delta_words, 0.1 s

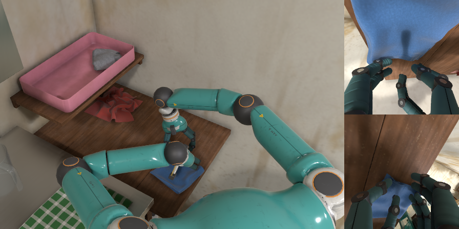R 57 983 871, 31 94 -13, 95 -32 -5, 40, tips 0 -29 146, 12 28 147, -12 28 146. L 65 982 813, 18 80 57, -88 -14 46, 40, tips 0 29 146, 12 -28 147, -12 -28 147. Base. Camera 1848, 1 68 73, 100 -2 0

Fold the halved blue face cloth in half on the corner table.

R left 1 down 9 away 1 ccw 2 tipright 1 close 1t500500500i500500500m500500500 L right 3 down 9 away 4 tipaway 2 ccw 2 tipleft 1 open 1t500500500i500500500m500500501 B500500500
